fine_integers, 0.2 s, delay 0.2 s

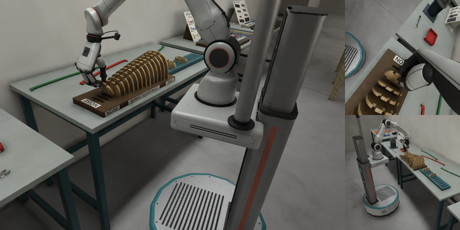R 611 -2 913, -6 -41 -91, 24 88 -41, 3, tips 22 54 176, 33 78 178, 8 77 178, -15 61 80, -31 59 72. Base. Camera -56 873 1381, 27 -81 -51, -93 -35 6
61057,-246,91345,-3872,-30376,6691,263,2156,5359,17618,3347,7822,17776,839,7682,17797,-1458,6076,7957,-3129,5941,7201,0,0,0

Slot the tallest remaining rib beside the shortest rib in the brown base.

60994,-436,91146,-3881,-30371,6825,0,2256,6759,17218,3198,7104,17508,796,7008,17495,-1491,6117,7941,-3024,5860,7267,6,-4,-1
